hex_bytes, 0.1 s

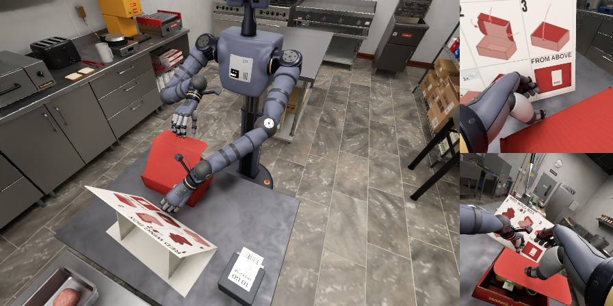R -168 566 686, -5 90 -43, -39 -41 -82, 61, tips 15 9 124, 21 85 125, 4 85 125, -13 86 122, -27 88 109. L -254 771 501, -49 83 28, 50 0 87, 39, tips 15 -20 124, 21 -74 125, 4 -74 125, -13 -75 122, -27 -77 109. Base. Camera 845, 0 70 71, 100 0 0

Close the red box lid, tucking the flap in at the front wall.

7E67DF8838277FA80350480080080080080080080080080080080080080080080080080080080080080091D800800800800800800800800800800800800800800800800800800
